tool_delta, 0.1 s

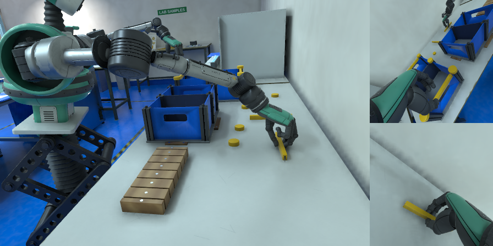R 261 367 725, 5 100 -1, 97 -5 -25, 7, tips 15 35 124, 24 56 126, 6 58 125, -10 40 63, -21 39 58. L -73 176 1431, 0 100 -1, -81 0 59, 26, tips 15 -26 124, 23 -67 126, 6 -67 125, -10 -40 66, -21 -39 59. Base. Camera 1184, -4 35 93, 100 10 0

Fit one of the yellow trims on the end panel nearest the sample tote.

R504497487500500498493t502514495i498492497m500493497r500500498l501500498 L500500500500500500501t500500500i500500500m500500500r500500500l500501500 B500500500
